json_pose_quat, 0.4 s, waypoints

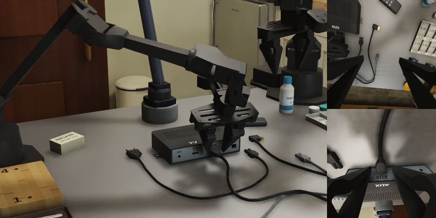R 309 -38 32, -37 2 -93, -12 -99 3, 38. L 344 133 200, -1 7 -100, 0 100 7, 66. Camera 1221 -717 514, -81 48 -33, 52 86 -1
{"right": {"position": [0.309, -0.038, 0.032], "rotation": [0.002, 0.980, -0.060, -0.188], "gripper": 0.038}, "left": {"position": [0.344, 0.133, 0.200], "rotation": [0.007, 0.002, -0.999, -0.033], "gripper": 0.066}}

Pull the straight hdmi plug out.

{"right": {"position": [0.306, -0.037, 0.023], "rotation": [-0.003, 0.980, -0.055, -0.190]}, "left": {"rotation": [0.007, 0.001, -0.999, -0.034]}}
